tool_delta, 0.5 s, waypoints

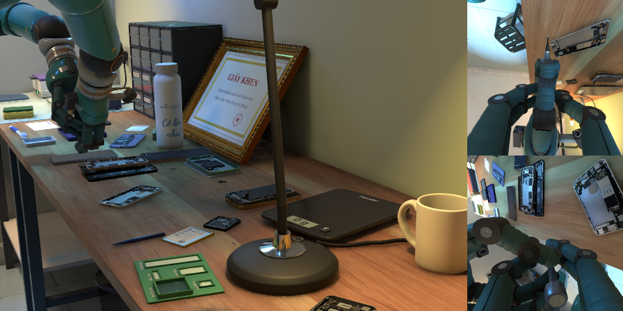R -297 266 1212, -33 75 58, 40 67 -63, 4, tips 0 -10 145, 12 9 146, -12 13 145. L -284 237 1190, 37 71 -60, 85 1 53, 16, tips 0 17 145, 12 -15 147, -12 -16 146. Base. Camera 391, -1 25 97, 100 2 0

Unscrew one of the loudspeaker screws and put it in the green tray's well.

R500500500500500500496t500515493i500494497m500482492 L500500500500500500488t500494501i500503499m500507501 B500500500
